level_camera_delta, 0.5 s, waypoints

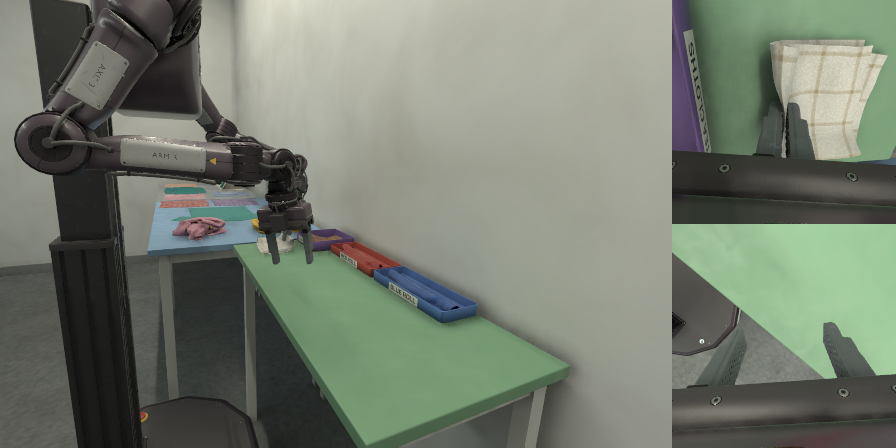R -90 238 741, 16 98 7, 95 -13 -27, 71. L -177 327 1257, -16 99 -7, -89 -17 -42, 3. Base. Camera 365, 1 21 98, 100 -3 0

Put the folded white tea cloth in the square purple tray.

R500500500500500500500 L571466529507500484502 B500500500
